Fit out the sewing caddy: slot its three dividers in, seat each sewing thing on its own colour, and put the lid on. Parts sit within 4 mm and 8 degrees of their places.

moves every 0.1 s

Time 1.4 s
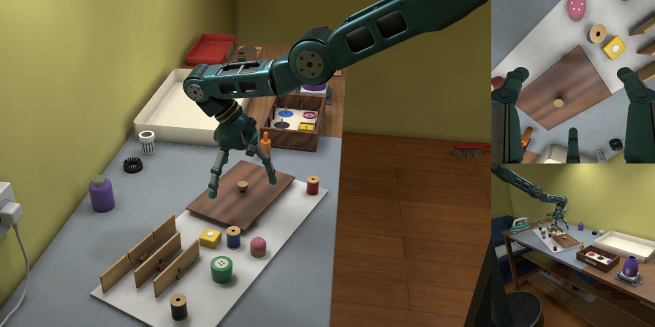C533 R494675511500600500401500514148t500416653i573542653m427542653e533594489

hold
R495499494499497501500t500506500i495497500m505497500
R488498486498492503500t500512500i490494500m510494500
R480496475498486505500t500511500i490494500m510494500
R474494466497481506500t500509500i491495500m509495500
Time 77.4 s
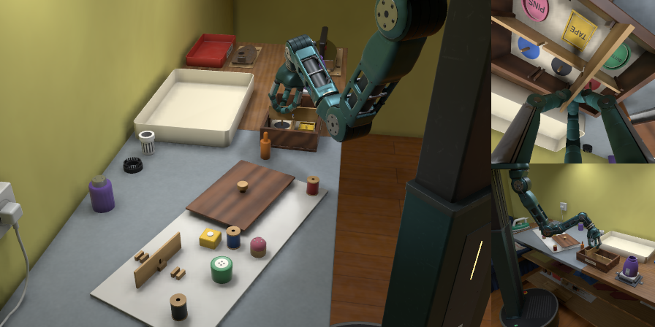C533 R527683615477597511476505403002t500488653i507504651m493504650e561653536

R501505500i494489494m506488494
R501506499i494489494m506488494
R501507499i494489494m506488494
R502507500i494489494m506488494
R501500500500500500500i494489495m506488495
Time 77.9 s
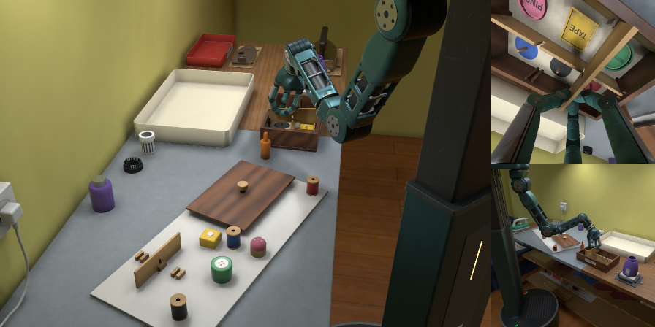C533 R526685615477597511476505403002t500488653i507504651m493504651e562653535

Ri494489495m506488495
Ri494489495m506488494
R501500500i494489494m506488494
Ri494489494m506488494
Ri494489494m506488494
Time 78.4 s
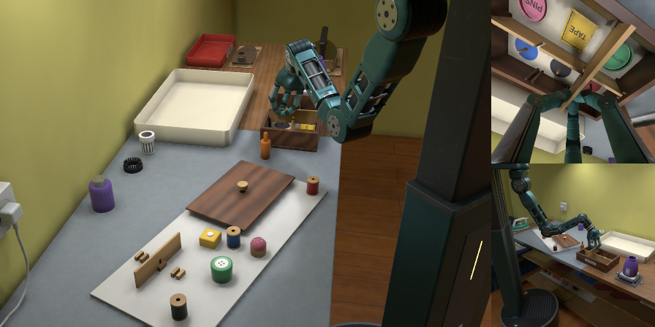C533 R527685615477597511476505403002t500488653i507504651m493504651e562653535

Ri494489494m506488494
R501501500i494489494m506488494
R501503500i494489494m506488494
R501505500i494489495m506488494
R501506499i494489495m506488494
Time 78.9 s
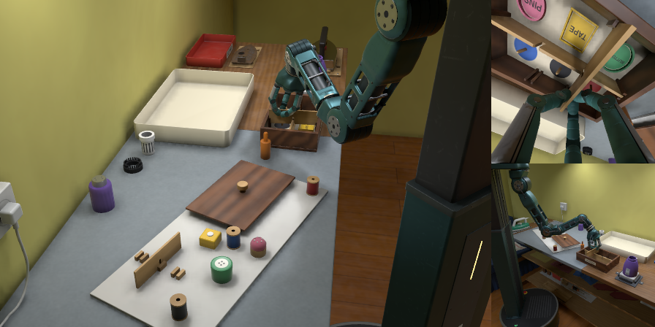C533 R527686615477597511476505403002t500488653i507504651m493504651e562653535

R501506500i494489495m506488494
R501506500499500501500i494489494m506488494
R501505500i494489494m506488494
R500505500i494489494m506488494
R500505500i494489494m506488494
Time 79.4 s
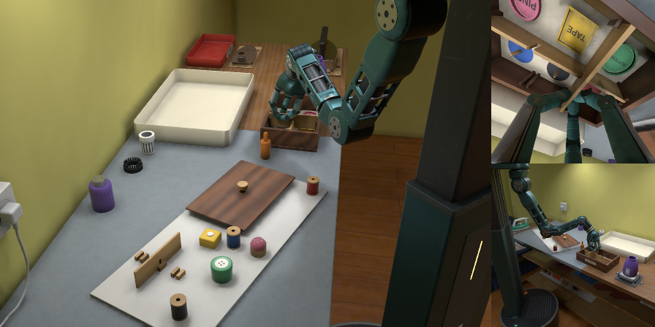C533 R527689615476597510476504403002t500488653i507504651m493504651e563654534

R500505500i494489494m506488494
R500505500501500501500i494489494m506488494
R501505500i494489494m506488494
R501505499i494489494m506488494
R500505500i494489494m506488494
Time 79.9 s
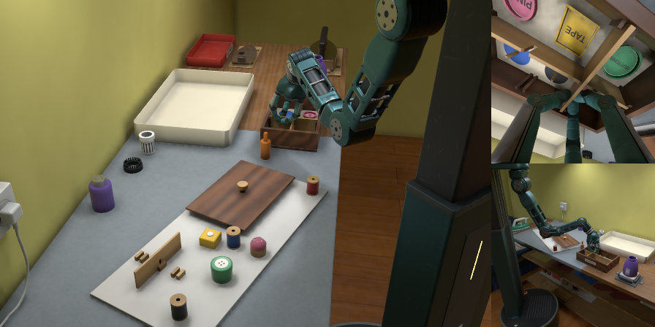C533 R527692615475596511476505403002t500488653i506504651m493504651e563654533

R500505500i494489494m506488494
Ri494489495m506488494
Ri495489495m506488494
Ri495489495m506488494
R501503499i495489494m506488494
R501499499i495489494m506488494
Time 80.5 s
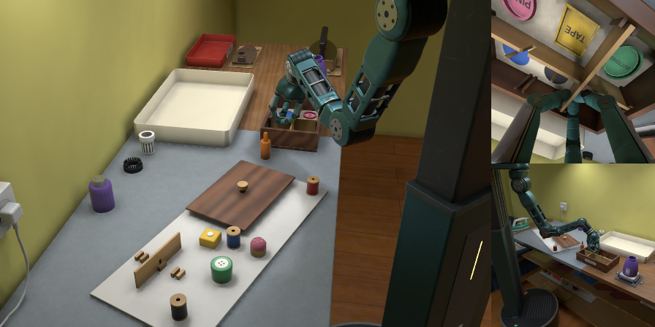C533 R527692615475596511476505403002t500488653i506504651m493504651e563654533

R501492499i495489494m506488494
R501486500500499501500i495489495m506488494
R500483500i494489495m506488494
R500483500i494489495m506488494
R500483500i494489494m506488494
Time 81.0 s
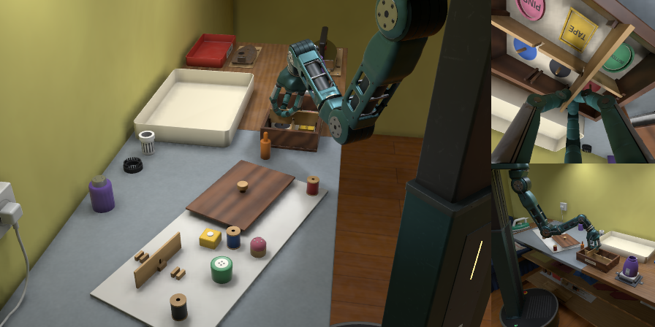C533 R527685615475596511477505403002t500488653i507504651m493504651e563654535

R500484500i494489494m506488494
R500484500i494489494m506488494
R500487500499500498500i494489494m506488494
R499493501498500495500i494489494m506488494
R498497501498500493500i494489494m506488494
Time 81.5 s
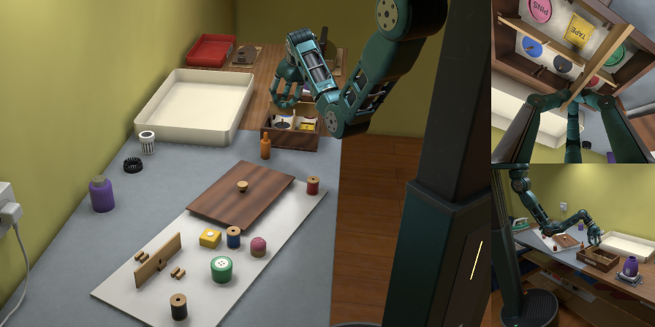C533 R527679615479597509477504403002t500488653i507504651m493504651e561652538

R498498500499500493500i494489494m506488494
R499498500499500495500i494489494m506488494
Ri494489494m506488494
R500499500500500499500i494489494m506488494
Ri494489494m506488494
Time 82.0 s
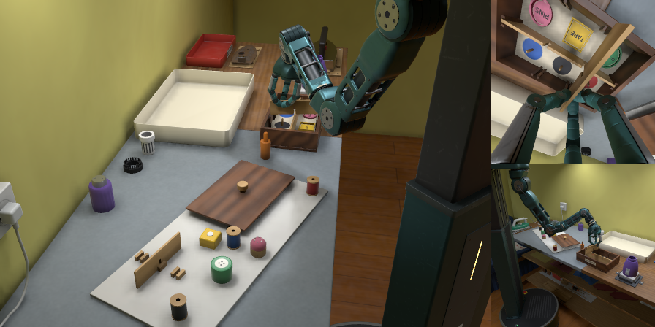C533 R527678615485599508477505403002t500488653i507504651m493504651e558650540

R500500500i494489494m506488494
R500499500i494489494m506488494
R499498500i494489494m506488494
Ri494489494m506488494
R500502500i494489494m506488494
R500505500i494489494m506488494
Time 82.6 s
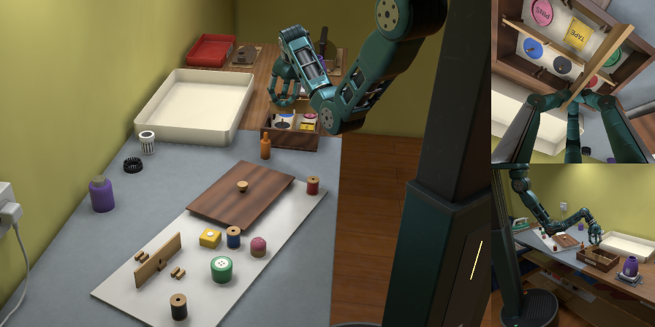C533 R527678615485599508477505403002t500488653i507504651m493504651e558650540

R500506500i494489494m506488494
R499505500i494489494m506488494
R497503500i494489494m506488494
R499503500501500503500i494489494m506488494
R502503500502500507500i494489494m506488494
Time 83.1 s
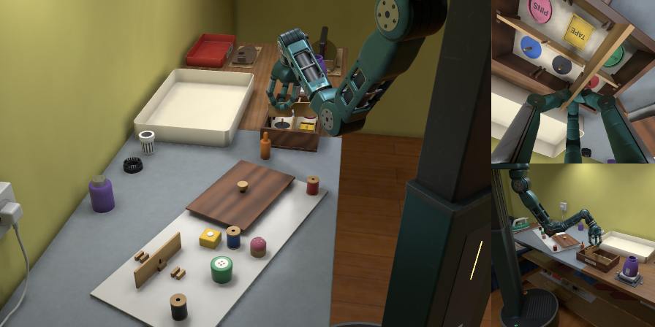C533 R526680615484598509477505403002t500488653i507504651m493504651e559651539

R504502499501500507500i494489494m506488494
R503501499501500504500i494489494m506488494
R502502499501500502500i494489494m506488494
R501505500i494489494m506488494
R501505500i494489494m506488494
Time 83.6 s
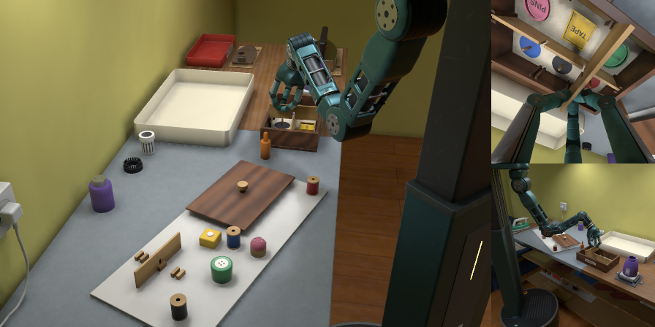C533 R527681615476597510477505403002t500488653i507504651m493504651e562653536

R500504500i494489494m506488494
R500504500i494489494m506488494
R500505500i494489494m506488494
R501505500i494489495m506488494
R501506499i494489495m506488494
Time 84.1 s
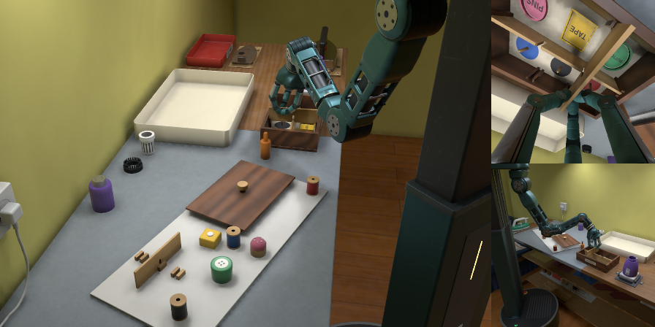C533 R527684615477597510477505403002t500488653i507504651m493504651e562653536

R501506499i494489494m506488494
R501506500i494489494m506488494
R501506500i494489494m506488494
R501506500i494489494m506488494
R501506499i494489494m506488493
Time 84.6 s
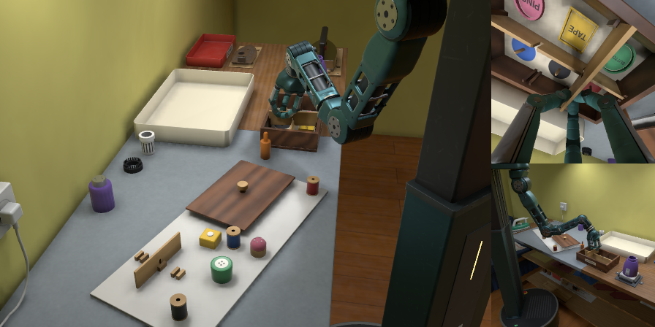C533 R527687615477597510477505403002t500488653i507504651m493504651e562654535

R501506500i494489495m506488494
R500505500i494489494m506488494
R500505500i494489494m505488494
R500505500i494489494m506488494
R500505500i494489494m506488494
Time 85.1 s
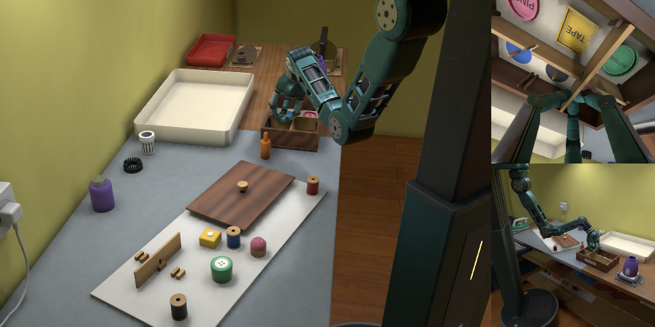C533 R527690615477597510477505403002t500488653i507504651m493504651e563654534

R500505500i494489494m505488494
R500506500i494489494m505488494
R500505500i494489494m505488494
Ri494489494m505488494
R500503500i494489494m505488494
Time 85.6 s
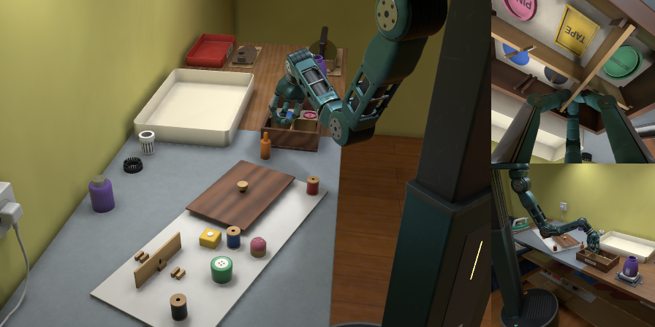C533 R527692615477597511477505403002t500488653i506504651m493504651e563654534

Ri494489494m505488494
Ri494489494m505488494
Ri494489494m505488494
Rt500517491i494493496m506493496
R500501500t500507497i498497499m502496499
R500499500t500499500i501500500m499500500
R500496500i501501500m499501500
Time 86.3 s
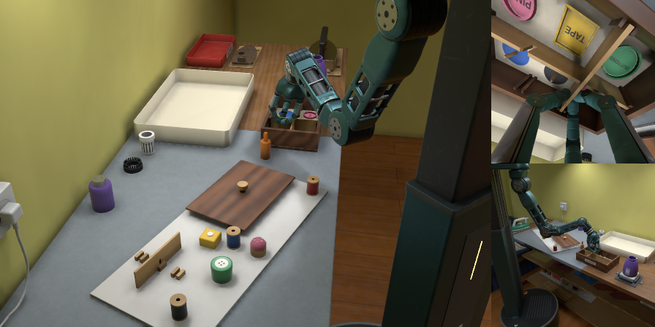C533 R527692615477597510477505403004t500486654i507504651m492505651e563654534

R500494500t500499499i502501499m498501499
R500493500t500499499i502501499m498501499
R500492500t500497499i503502500m497502500
R500491500i504502500
R500491500
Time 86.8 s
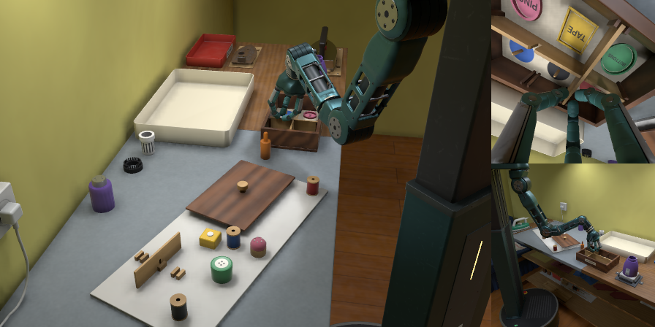C533 R527688615477597510477505403012t500483653i511506651m489506651e562654534

R500491500i503501501m498501501
R500490500t500501500m498501501
R500491500i502501501m498501501
R500493500m498501501
R500496500i501501501
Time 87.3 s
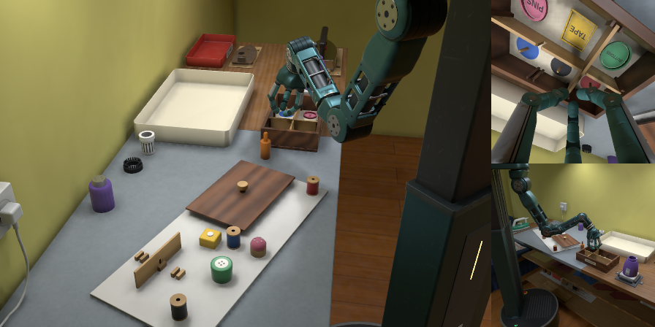C533 R527683615477597510477505403015t500483652i514508652m487508652e562653536

hold
hold
R495493498500499500500t500498500i502501500m497502500
R487487494499497499500t500495500i505503500m495503500
R474488487499494499500t500495500
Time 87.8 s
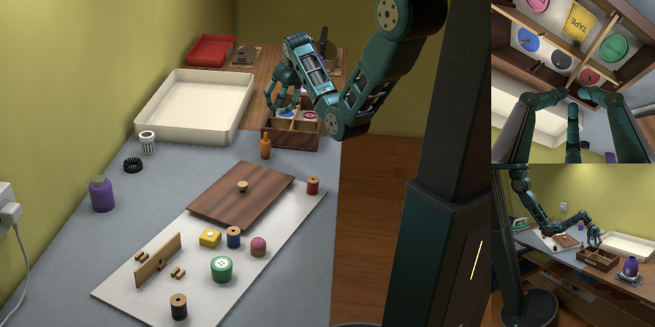C533 R523680613477597509480504402023t500480652i517510652m483510652e560652537

R463494481499491498500
R457498476499489498500
R457500473500489498500
R458500471500490498500
R459500469499489498500
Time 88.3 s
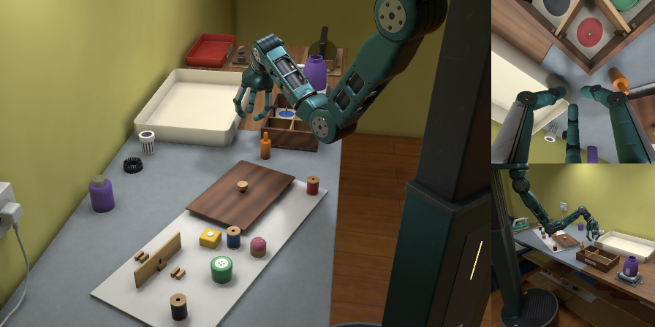C533 R500679598480598504499504400027t500478652i519511653m481511652e552651533

R460499467499489498500
R462500465499489498500
R464500464499489499500
R465500462500489499500
R467500460500490498500
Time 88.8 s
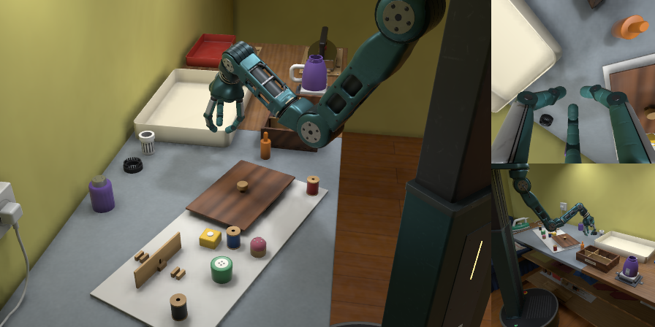C533 R480679578483599500520503402027t500478652i519511653m481511652e543650527

R469500459500490498500
R471499458500489498500
R473499457500489498500
R475500455500489498500
R477500454500489498500
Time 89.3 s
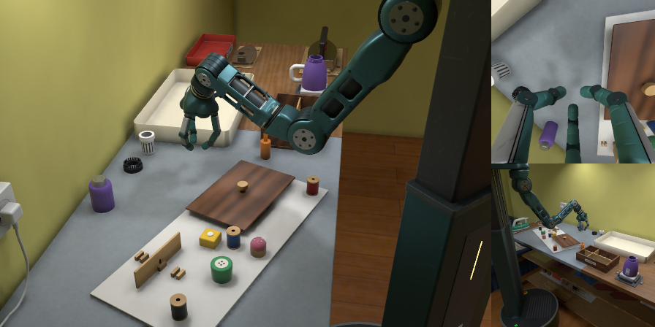C533 R466679554488599498540503408027t500478652i519511653m481511652e536649518

R479500453500489498500
R481500452500489498500
R484500452500490498500
R486500451500490498500
R488500450500489498500
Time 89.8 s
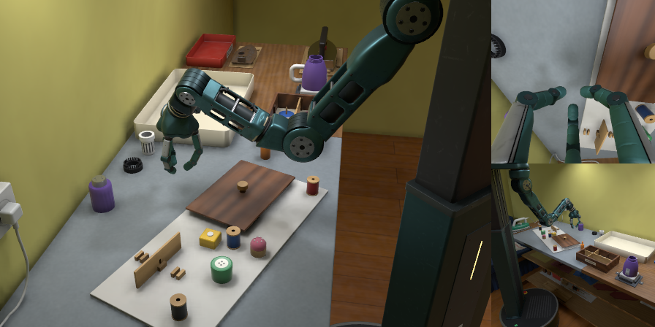C533 R457679527493600497558501418027t500478652i519511653m481511652e531648508

R490499449500489498500
R493499449501489499500
R495500449501489499500
R498500449501489498500
R500500449501490498500
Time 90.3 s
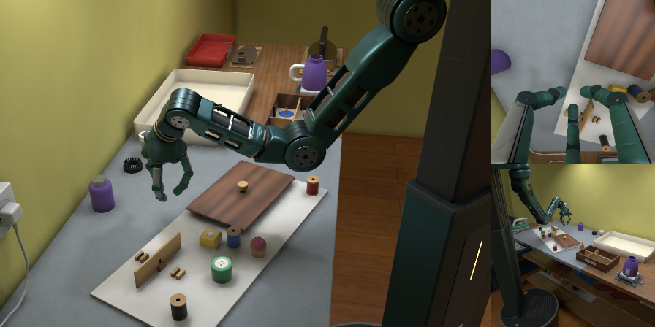C533 R454679499497600498573501432027t500478652i519511653m481511652e529647497

R502501448501490498500
R504503449500489498500
R506508453500490499500
R507512460501491499500
R505516473501494499500
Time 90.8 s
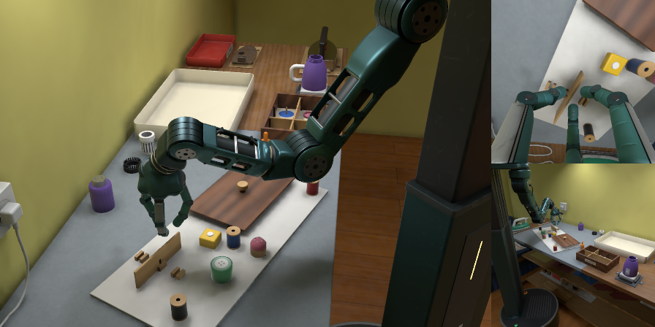C533 R457683474500600500584500447027t500478652i519511653m481511652e531646486

R503517486500497500500
R501511495
R501504500
hold
hold
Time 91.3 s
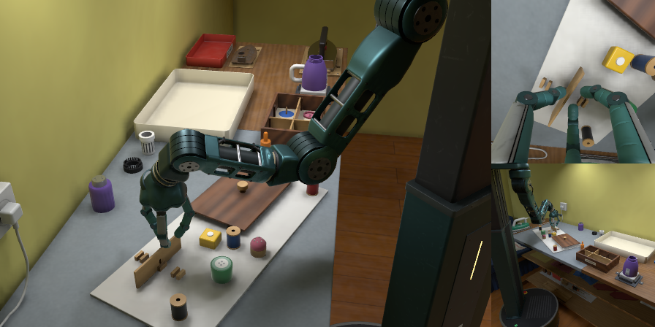C533 R458687472500600500585500448027t500478652i519511653m481511652e532647485

R501506503
R502512506
R502514505
R501512502
R501508501
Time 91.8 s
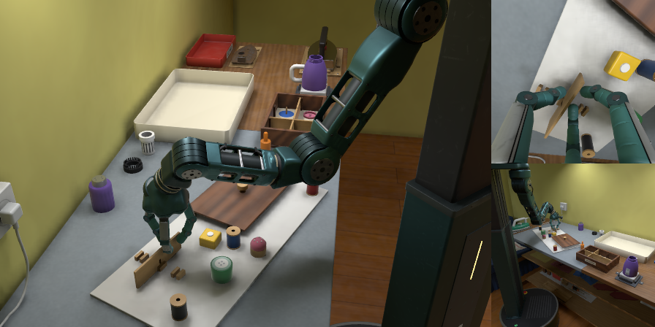C533 R458693474500600500585500448027t500478652i519511653m481511652e534648486

hold
hold
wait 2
Rt500503500i497498500m502499500
Rt500505500i495497500m504498500
Rt500505500
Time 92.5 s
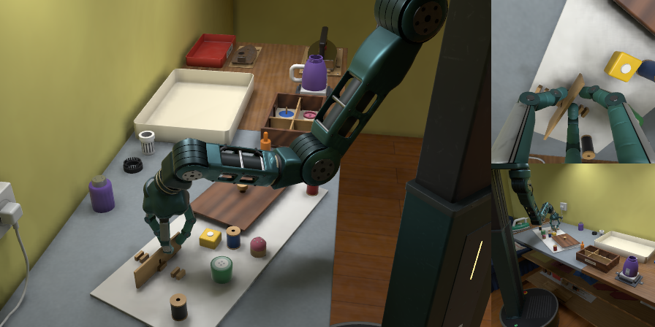C533 R458693474500600500585500448021t500482652i516509653m483510652e534649486

Rt500505500i495497500m504498500
Rt500505500i495497500m504498500
Rt500505500i495497500m504498500
Rt500505500i495497500m504498500
Rt500500499i499499499m504498500
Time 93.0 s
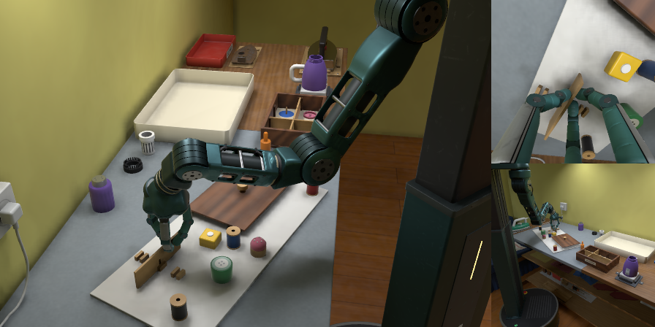C533 R458693474500600500585500448009t500487653i511506654m488507653e534649486

Rt500500499m505497500
hold
Rm505497500
Rm502499499
Rt500507497i492496496m509495494
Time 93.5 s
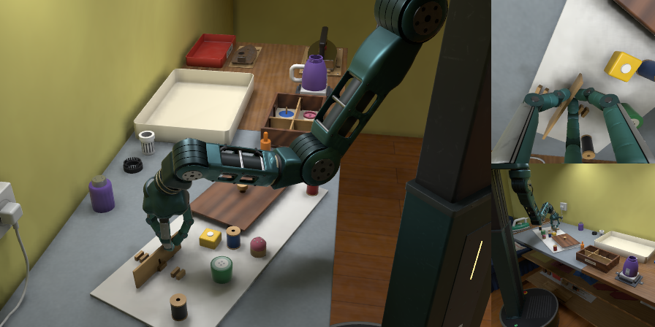C533 R458693474500600500585500448007t500486653i510506652m492505653e534649486

Rt500512494i486492491m515491489
Rt500516492i483490489m518489487
Ri486492491m516490489
Ri486492490
hold
hold
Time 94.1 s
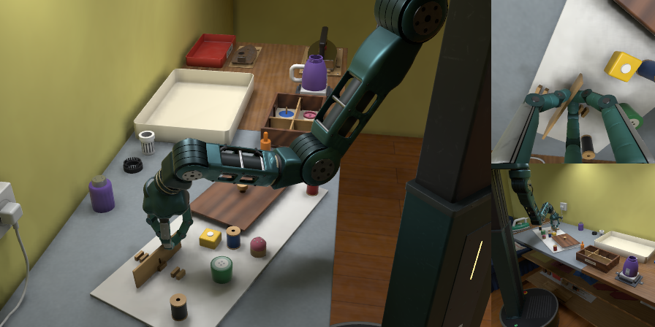C533 R458693474500600500585500448001t500487652i506504650m494503651e534649486

R500491500
R500480501500501500500
R498470507500502500500
R496466516500503500500
R493472531500505500500
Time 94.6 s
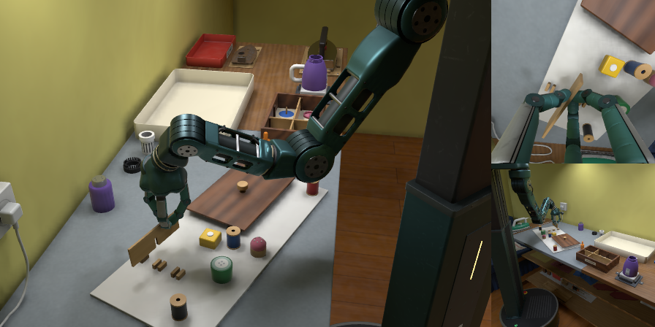C533 R457680479499600500583501445001t500487652i506504650m494503651e531647487

R492481544500508500500t500516491m515491490
R493490551500509500500
R494495552500509501500
R497498552500510501500
R499499552500510501500
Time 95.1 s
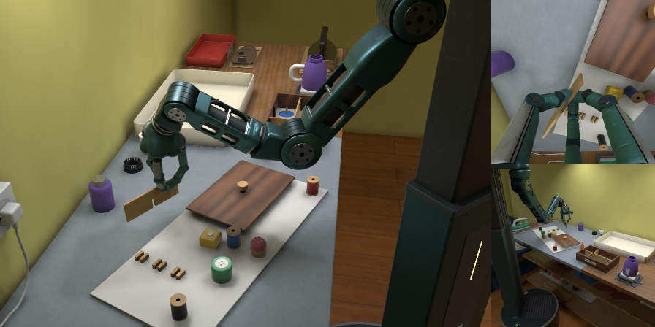C533 R454676506498600499572501431001t500487652i506504650m494503651e528646497

R502499552500509501500
R504500552500509501500m514491490
R507500552501510501500m514491490
R509500552501510501500m514491490
R512500551501509501500m514490491
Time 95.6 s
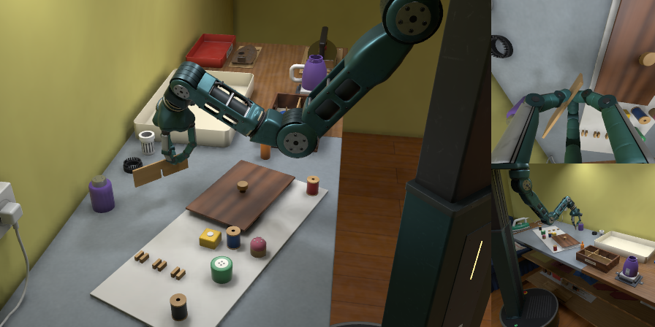C533 R457676535496600500559502419001t500487652i506504650m494503651e528646509

R514500550500509501500m514490491
R516500549500509501500m514490490
R518500549501509501500m513490490
R521500548501509501500m513490490
R523500546501510501500m513490491
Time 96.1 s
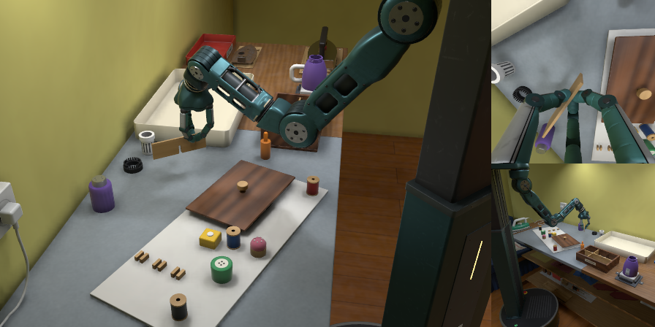C533 R467676562494600501544503410001t500487652i506504650m494503651e532646520

R525500545501510501500m513490491
R527500545501509501500m513490491
R529500544501509501500m513490491
R530500542501509501500m513490491
R532499540501509500500m513490491
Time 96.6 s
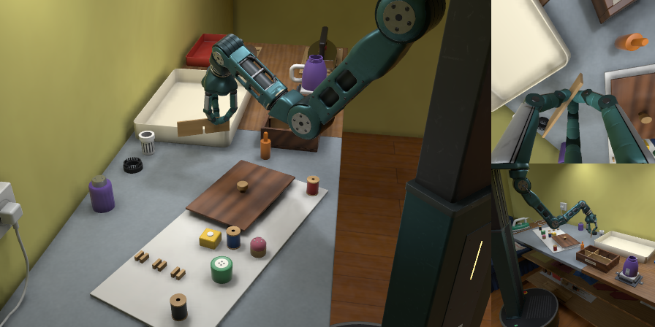C533 R480676584493600503529505404001t500487652i506504650m494503652e538646530

R534500539500509500500m513490491
R536500538501509501500m513490491
R538500536501509501500m512490491
R540500534501509500500m512490491
R541499532501509500500m512490491
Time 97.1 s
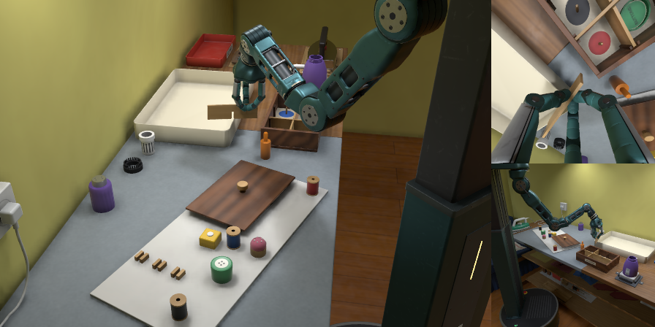C533 R503676606493600505510506401001t500487652i506504650m494503652e546646539

R542499530501509501500m512490491
R543500528501509501500m512490491
R545500526501509500500m512490492
R546500525501509500500t501517491m512490492
R547500523501509501500m512490492
